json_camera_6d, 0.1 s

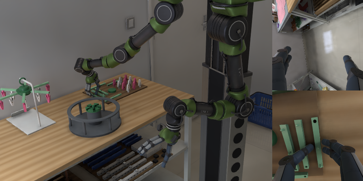R -284 23 2257, 5 91 41, -72 32 -62, 20, tips 0 -19 145, 12 18 147, -12 18 147. L 70 280 1399, -60 80 2, 67 49 56, 126, tips 0 75 145, 12 -74 147, -12 -74 147. Base. Camera 955, -5 -91 -41
{"right": {"position": [-0.284, 0.023, 2.257], "rotation": [0.691, 0.264, -0.673, -0.721, 0.317, -0.616], "gripper": 0.020, "thumb": [0.000, -0.019, 0.145], "index": [0.012, 0.018, 0.147], "middle": [-0.012, 0.018, 0.147]}, "left": {"position": [0.070, 0.280, 1.399], "rotation": [-0.442, -0.344, 0.828, 0.670, 0.488, 0.560], "gripper": 0.126, "thumb": [0.000, 0.075, 0.145], "index": [0.012, -0.074, 0.147], "middle": [-0.012, -0.074, 0.147]}, "base": [0.000, 0.000, 0.000]}

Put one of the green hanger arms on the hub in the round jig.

{"right": {"position": [-0.284, 0.024, 2.257], "rotation": [0.691, 0.263, -0.673, -0.721, 0.316, -0.617], "gripper": 0.014, "thumb": [0.000, -0.015, 0.145], "index": [0.012, 0.013, 0.147], "middle": [-0.012, 0.013, 0.147]}, "left": {"position": [0.070, 0.280, 1.399], "rotation": [-0.442, -0.345, 0.828, 0.669, 0.488, 0.560], "gripper": 0.126, "thumb": [0.000, 0.075, 0.145], "index": [0.012, -0.074, 0.147], "middle": [-0.012, -0.074, 0.147]}, "base": [0.000, 0.000, 0.000]}
